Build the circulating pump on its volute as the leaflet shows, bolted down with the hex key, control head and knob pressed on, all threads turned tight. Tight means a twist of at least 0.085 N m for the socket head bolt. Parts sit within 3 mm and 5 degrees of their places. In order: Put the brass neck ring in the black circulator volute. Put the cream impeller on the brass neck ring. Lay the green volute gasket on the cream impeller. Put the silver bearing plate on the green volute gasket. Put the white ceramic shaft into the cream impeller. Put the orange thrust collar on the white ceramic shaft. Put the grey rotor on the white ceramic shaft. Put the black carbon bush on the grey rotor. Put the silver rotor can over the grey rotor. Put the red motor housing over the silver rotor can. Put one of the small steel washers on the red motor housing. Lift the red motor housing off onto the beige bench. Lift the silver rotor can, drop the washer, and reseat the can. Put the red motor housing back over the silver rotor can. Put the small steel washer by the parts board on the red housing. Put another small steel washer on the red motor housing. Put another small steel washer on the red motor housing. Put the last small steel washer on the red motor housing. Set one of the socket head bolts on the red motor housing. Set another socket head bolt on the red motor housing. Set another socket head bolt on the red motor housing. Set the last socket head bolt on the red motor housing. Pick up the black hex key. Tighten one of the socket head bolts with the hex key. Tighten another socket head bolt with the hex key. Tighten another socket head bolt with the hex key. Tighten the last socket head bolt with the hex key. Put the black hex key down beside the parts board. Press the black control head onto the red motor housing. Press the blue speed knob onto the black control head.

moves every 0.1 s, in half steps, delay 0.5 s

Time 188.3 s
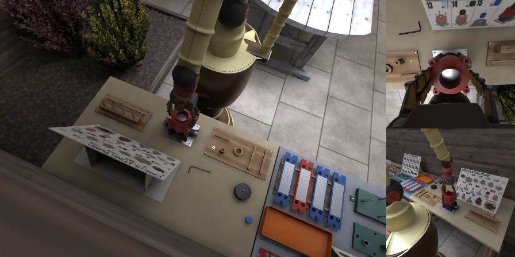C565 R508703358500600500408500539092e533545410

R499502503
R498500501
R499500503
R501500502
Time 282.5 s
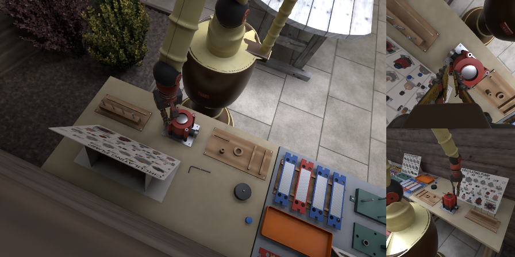C565 R494696354500600499592500538016e528544409

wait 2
R499486503500498500500
R495478503500492500500
R485478506500476500500
R473486510500458500497
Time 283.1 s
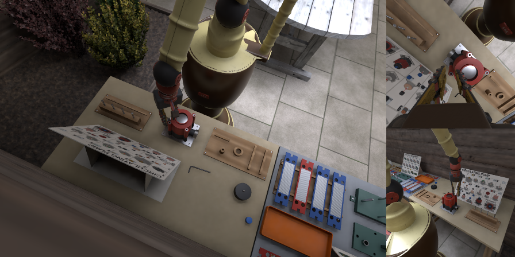C565 R494697354500600499592500538026e528544409

R463496511500440500500
R457504513503430501500
R454508515503426501500
R453508514500424500500
R454510515500424500500
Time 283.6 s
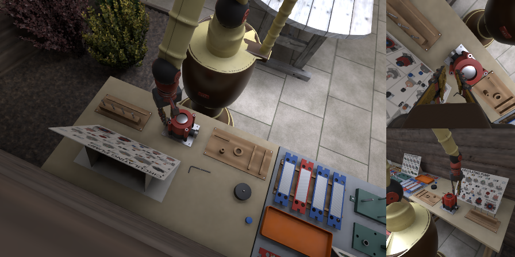C565 R493694354500600500589500545026e528543411

R454512515499424503500
R453512514499424503500
R456514514501422502500
R455514513501422502500
